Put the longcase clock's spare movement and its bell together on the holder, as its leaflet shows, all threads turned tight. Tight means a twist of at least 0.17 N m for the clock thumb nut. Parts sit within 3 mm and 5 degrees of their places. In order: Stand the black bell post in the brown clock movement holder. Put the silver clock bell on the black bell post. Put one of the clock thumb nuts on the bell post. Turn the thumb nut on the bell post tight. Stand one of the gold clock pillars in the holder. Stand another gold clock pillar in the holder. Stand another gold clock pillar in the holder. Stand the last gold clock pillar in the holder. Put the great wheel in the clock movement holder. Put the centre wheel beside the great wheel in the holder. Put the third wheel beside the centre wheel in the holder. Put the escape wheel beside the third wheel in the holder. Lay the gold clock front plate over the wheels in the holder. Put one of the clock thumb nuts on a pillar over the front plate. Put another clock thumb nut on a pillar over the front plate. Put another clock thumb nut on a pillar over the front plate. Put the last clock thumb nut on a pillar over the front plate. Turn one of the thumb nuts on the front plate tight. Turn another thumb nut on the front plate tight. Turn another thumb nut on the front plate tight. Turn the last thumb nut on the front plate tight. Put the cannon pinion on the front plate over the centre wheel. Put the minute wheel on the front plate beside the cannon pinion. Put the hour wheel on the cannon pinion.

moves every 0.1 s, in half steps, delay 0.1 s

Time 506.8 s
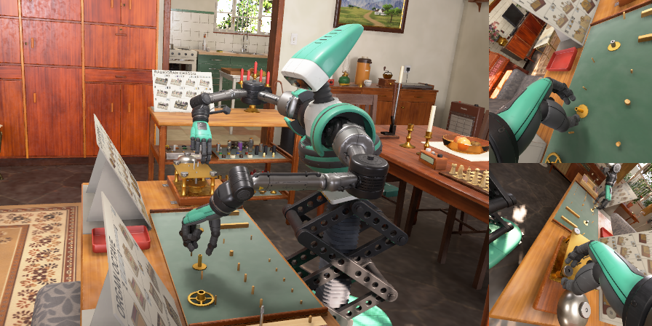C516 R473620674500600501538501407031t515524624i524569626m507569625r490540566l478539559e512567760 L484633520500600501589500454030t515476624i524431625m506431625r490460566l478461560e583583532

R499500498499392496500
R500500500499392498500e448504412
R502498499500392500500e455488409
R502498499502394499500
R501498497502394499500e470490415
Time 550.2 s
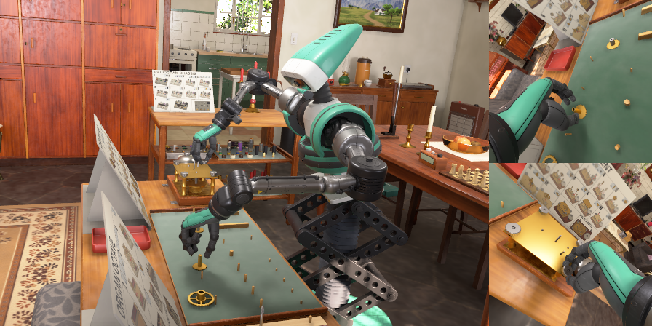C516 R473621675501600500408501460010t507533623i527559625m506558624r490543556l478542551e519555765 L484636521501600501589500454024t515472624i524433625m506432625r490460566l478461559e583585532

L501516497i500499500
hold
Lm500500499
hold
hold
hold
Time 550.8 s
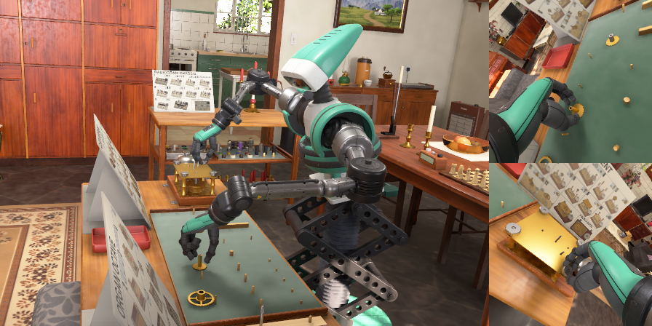C516 R473621675501600500408501460011t507533623i527560625m506558624r490543556l478542551e518555765 L484639521501600501589500454026t515474624i524432626m506432625r490460566l479461560e583586532

hold
hold
L503502495
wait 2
Rt521533484m499486493 Li500501500
Rt512516495i496490496m500493497 Lt500495500i500506500m500504500
Rt500499500i500501500m501500500
Rm501501500 Li500506500m500504500
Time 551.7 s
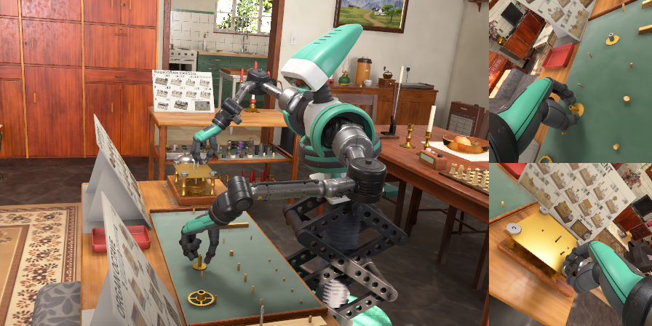C516 R473621674501600500409501460012t506533623i526560625m506559625r490543556l478542551e518555765 L484639521501600501589500454021t515471624i524436626m506434625r490460566l479461560e583586532

Rt502499500i501502500m500501500 Lt500496500i500506500m500504500
Rt503499500i500502500m500501499 Lt500496500i500506500m500504500
Rt503498500i500504500m500501499 Lt500496500i500506499m500504500
Rt506493500i499509500m500508499r500500503l500499503 Lt500496500i500506499m500504500
Rt509491501i498509501m500510500r500498506 Lt500496500i500506500m500504500
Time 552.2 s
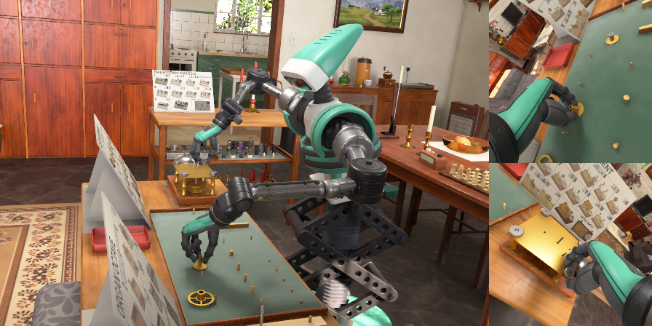C516 R474621673501600500409501460021t506528623i527564625m506564625r490543556l478542551e518555764 L484639520500600501589500454007t515465624i524445625m506440625r490460566l479461560e583586532

Rm500509500r500499503l501498506 Lt500496500m500504500
Rt504498501m500503500r500497504 Lt500501500i499499500m500505500
Ri499501500r500499504l500500503 Lm500505500
Rm500499501r500499505l500500502 Lt501495499i499504499m500500499r500500499
Rr500500502 Lt501492498i500506499m500499499r500500497l500500498
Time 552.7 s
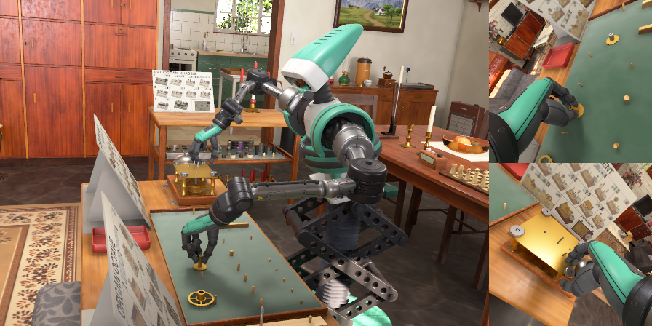C516 R474621673501600500409501459037t515521624i524572625m506573625r490540564l478540558e518555764 L484639520500600501589500454004t515465625i523446626m506446626r490460566l479461560e583586532

Rr500500501
R501484502l501500501 L500494500m500501499r500500497l500500497
R497462505m500499500r500500501 L500486500t500496499i499502499m500503499r500500497
R488450521494494502500 L499476503r500499498l500499498
R476452542486486502500 L501472508
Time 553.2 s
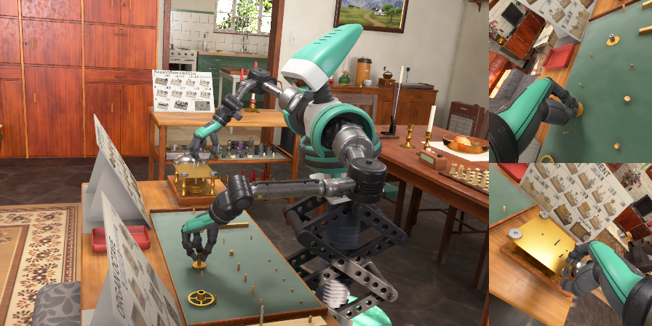C516 R473615675501600499409500458036t515521624i524572625m506572626r490540566l479539560e521554766 L484637520500600501589500454000t515461624i524451625m506444625r490460562l479460556e583585532

R464464562478480503500 L499468521
R455480576474478504500 L497464537
R451494581473476502500 L493464555
R449500582473474502500 L490464573
R447506583472474503500 L487466588
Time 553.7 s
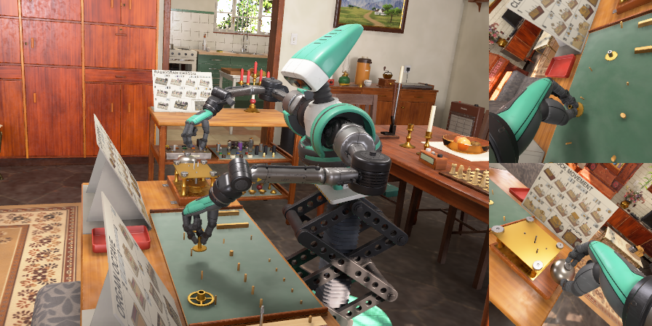C516 R463610690501598480418489444036t515521624i524572625m506572626r490540566l479539560e534564779 L483629529501600501589500454000t515461624i524450625m506444625r490459561l479460555e584580532

R448512585471474501500 L486466599
R449522582472474499500e501516502 L486468606
R448530580472474499500e478508490 L486472606
R453540568475478500500 L486476606
R463550554480482498500 L485476608
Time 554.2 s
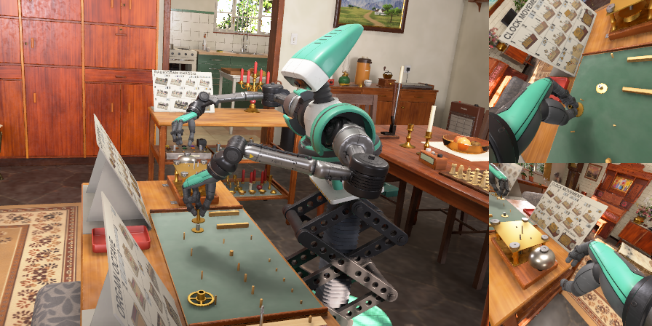C516 R449615710509590456432473432036t515521624i524572625m506572626r490540566l479539560e537570781 L480621556501600500589500454000t515461624i524450625m506444625r490459561l479460555e583582532

R478550535487488498500 L485476608
R489540516e480522490 L487476607r500500499l500500499
R497524505e495520497 L487476607
R502510499500500500500e500514500 L487476607
L487476607
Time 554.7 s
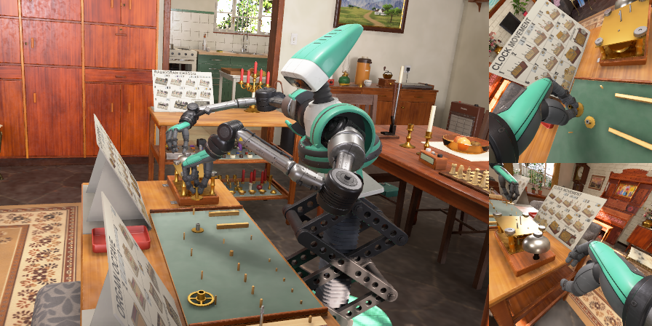C516 R445625716513586450437468429036t515521624i524572625m506572626r490540566l479539560e531575777 L476615584501600500589500454000t515461624i524450625m506444625r490459561l478460555e569595536

R500500500 L487478607
L488478609
L488476609
L488476609
L487478607
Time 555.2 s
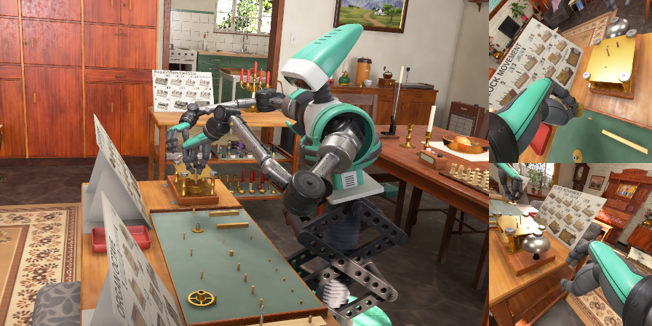C516 R445625716513586450437469429036t515521624i524572625m506572626r490540566l479539560e531576778 L472610612501600500589499454000t515461624i524450625m506444625r490459560l478460554e548602547

L487478607
L487480607
L487482607
L488486605
L490492592
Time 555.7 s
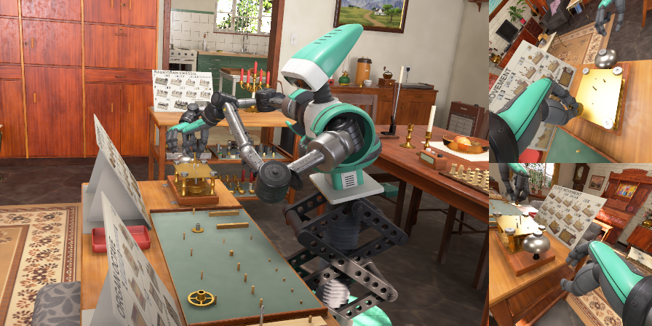C516 R445625716513586450437469429036t515521624i524572625m506572626r490540566l479539560e531576778 L468605640501600500589499454000t515461624i524450625m506444625r490459560l478460554e528601565

L491498575
L493508551
L497514528
L500514513
L501506504
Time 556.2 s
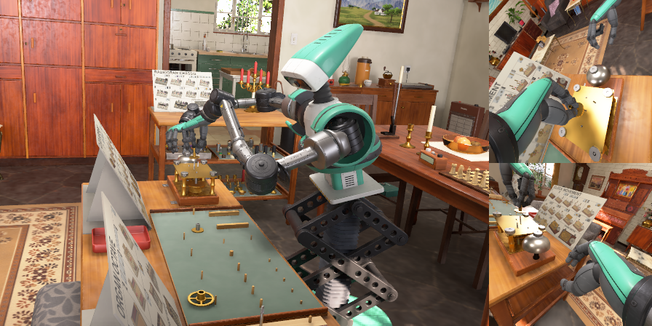C516 R445625716513586450437468429036t515521624i524572625m506572626r490540566l479539560e531576778 L466606654501600500589499454000t515461624i524450625m506444625r490459560l478460554e521600577

L500502500
hold
hold
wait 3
L501498502
hold
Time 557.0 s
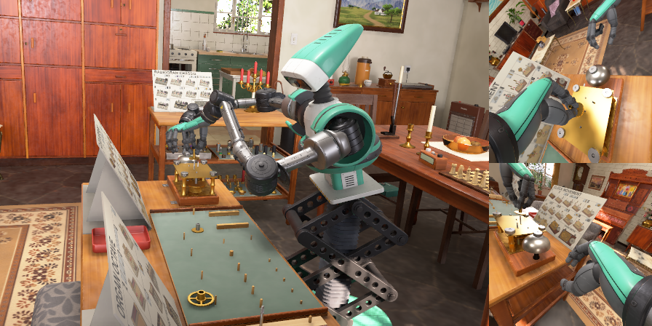C516 R445625716513586450437468429036t515521624i524572625m506572626r490540566l479539560e531576778 L466607655500600500589500454000t515461624i524450625m506444625r490459560l478460554e521601577

hold
hold
L503502503497500505500
L506504504495500510500e500496494
Lt499497499i500501500m500503498
L503500501
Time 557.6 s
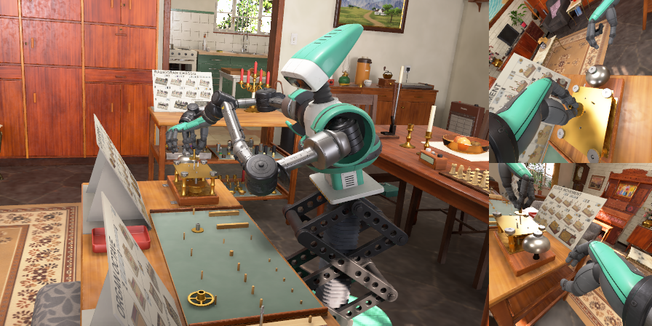C516 R445625716513586450437468429036t515521624i524572625m506572626r490540566l479539560e531576778 L466608655497600498589502454000t515461624i524450625m506444625r490459560l478460554e521601577

hold
L500500500499500503500
L500500500
L500500500500500500500
hold
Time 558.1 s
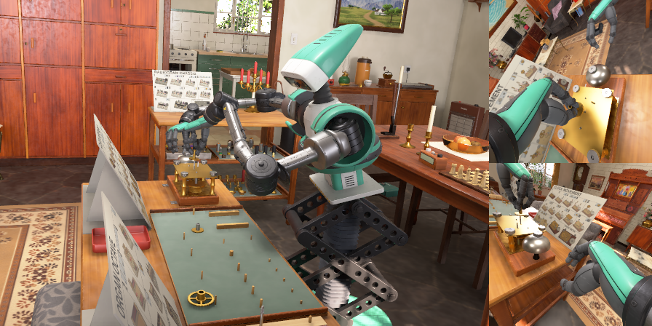C516 R445625716513586450437468429036t515521624i524572625m506572626r490540566l479539560e531576778 L466608655495600497589503454000t515461624i524450626m506444625r490459560l478460554e521600576

hold
L502500499
L504502499497500499500
L502502499
L501502502
